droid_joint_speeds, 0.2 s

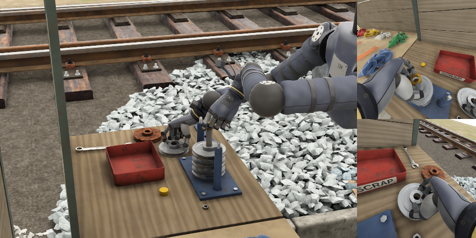R joints 30 36 -43 96 15 -64 87, 617 -206 15, 24 36 -90, 83 -56 -1, 20, tips 17 23 107, 17 73 108, 6 44 68, -10 40 61, -21 40 55. L joints 90 10 -98 107 50 -106 160, 519 -14 184, 36 -25 -90, -56 -83 0, 18, tips 17 -24 107, 17 -68 109, 6 -45 63, -10 -43 56, -22 -42 51. Torso joints 718. Base. Camera 715 1505 929, -6 -90 -42, -100 7 -1

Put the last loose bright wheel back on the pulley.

[0.11, 0.04, 0.08, 0.22, 0.13, -0.28, -0.06, 0.94, 0.000, 0.000, 0.000, 0.000, 0.000, 0.000, 0.000, 0.000, -0.009, 0.001, 0.000, -0.013, 0.000, 0.000, 0.000, 0.00, 0.01, 0.00, 0.02, 0.00, -0.01, 0.01, 0.97, 0.000, 0.000, 0.000, 0.000, 0.000, 0.000, 0.000, 0.000, 0.000, 0.000, 0.000, 0.000, 0.000, 0.000, 0.000, 0.001, 0.000, 0.000, 0.00]
